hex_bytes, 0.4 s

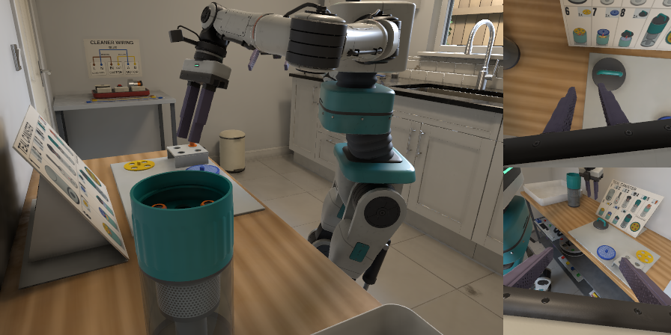R 63 94 1362, -26 48 -83, -95 4 32, 128. L -141 205 771, -26 94 -23, -64 1 77, 42. Camera 429, 0 34 94, 100 -1 0

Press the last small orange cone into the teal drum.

80080080080080080000056CC2582C6F2802AF9AB3
